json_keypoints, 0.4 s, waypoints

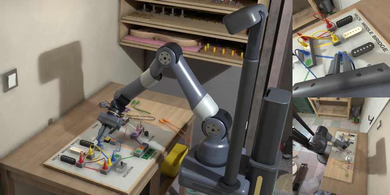R 554 163 72, 12 71 -69, 99 -17 0, 10. Base. Camera -272 1505 1035, 37 -82 -43, -90 -43 5
{"arm": {"points": [539.2, 78.0, 154.8, 538.5, 165.8, 71.6, 568.5, 160.8, 71.6]}, "base": [0.0, 0.0, 0.000]}

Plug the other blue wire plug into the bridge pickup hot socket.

{"arm": {"points": [538.6, 78.3, 145.1, 543.2, 164.9, 61.5, 563.1, 161.5, 61.6]}}
